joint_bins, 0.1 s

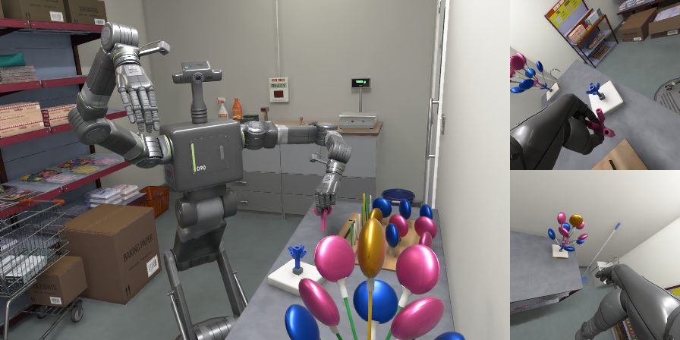R joints 126 40 -74 62 -98 102 -160, 518 -321 1409, -1 0 -100, 100 0 -1, 96, tips 15 -12 123, 21 106 124, 4 106 125, -13 107 122, -28 104 102. L joints 65 79 -69 112 106 -58 -39, 386 296 992, 0 0 -100, -43 90 0, 7, tips 15 -32 124, 16 -62 125, 7 -45 63, -11 -43 55, -22 -42 51. Torso joints 347. Base. Camera 1467 -534 1547, -85 44 -28, 47 88 -6

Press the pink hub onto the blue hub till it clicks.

130 126 128 125 128 129 127 255 128 128 128 128 128 128 128 128 128 128 128 128 128 128 128 142 117 120 127 124 125 139 0 128 128 128 128 128 128 128 128 128 128 128 128 128 128 128 125 128 128 128
